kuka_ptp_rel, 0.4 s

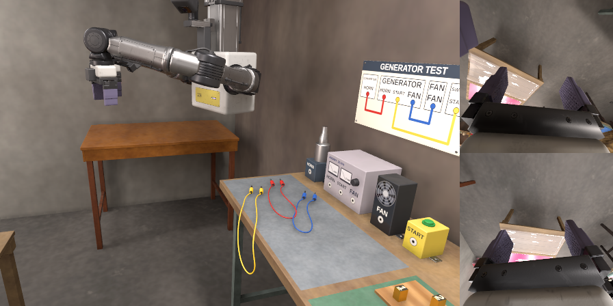R joints 105 -3 -89 61 -77 97 -115, 564 93 379, 0 0 -100, 0 100 0, 94. L joints 100 34 -84 72 -83 102 -139, 627 232 376, 0 -4 -100, -2 100 -4, 94. Torso joints 370. Base. Camera 922 1263 527, -58 -75 -31, -79 61 2

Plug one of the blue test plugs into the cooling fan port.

L: PTP_REL {A1 -0.92, A2 2.89, A3 -0.72, A4 1.68, A5 8.40, A6 -8.55, A7 5.29}
